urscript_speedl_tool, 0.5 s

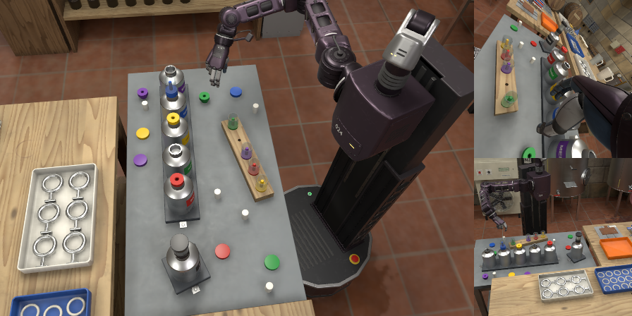R -22 1022 962, 0 100 0, -40 0 -92, 57, tips 13 4 104, 19 74 105, 5 74 105, -8 34 55, -18 33 50. Base. Camera 1250, 3 85 53, 100 -4 0

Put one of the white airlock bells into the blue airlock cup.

speedl(in_tool([0.147, -0.108, 0.129, 0.00, 0.00, 0.00]), a=5)
rq_move(74)
set_thumb([0.000, 0.000, 0.000])
set_index([0.000, 0.000, 0.000])
set_middle([0.000, 0.000, 0.000])
set_ring([0.000, 0.000, 0.000])
set_little([0.000, 0.000, 0.000])
set_base([0.000, 0.000, 0.000])
